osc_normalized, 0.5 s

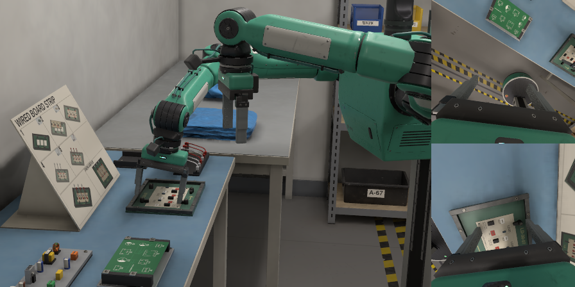R 693 31 33, 15 -4 -99, 93 -33 15, 100. L 582 388 290, 0 0 -100, 0 -100 0, 110. Base. Camera 907 1763 653, -20 -94 -27, -98 20 1

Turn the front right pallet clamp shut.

[-0.292, -0.381, 0.039, 0.000, 0.000, 0.000, -0.82, -0.001, -0.003, 0.001, 0.000, 0.000, 0.000, -1.00, 0.000, 0.000, 0.000]
